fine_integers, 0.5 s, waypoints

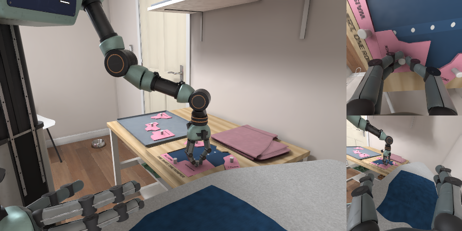R 427 -310 254, 42 90 -7, 87 -39 29, 126, tips 0 -75 146, 12 74 147, -12 74 147. L 496 212 37, -1 -3 -100, 80 60 -2, 4, tips 0 10 146, 12 -9 147, -12 -12 147. Base. Camera 606 -556 457, -24 92 -30, 97 25 -1
42716,-30968,25407,-14836,-12858,-16735,12610,0,-7491,14558,1152,7364,14674,-1151,7364,14674,49612,21231,3650,14099,28012,-458,362,0,994,14611,1151,-925,14719,-1152,-1229,14733,0,0,0

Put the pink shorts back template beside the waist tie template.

42734,-30967,25397,-14832,-12863,-16742,12610,0,-7487,14559,1151,7360,14675,-1152,7360,14675,49644,21275,3500,14103,28022,-470,2235,0,2089,14520,1151,-2181,14603,-1151,-2329,14637,4,4,1
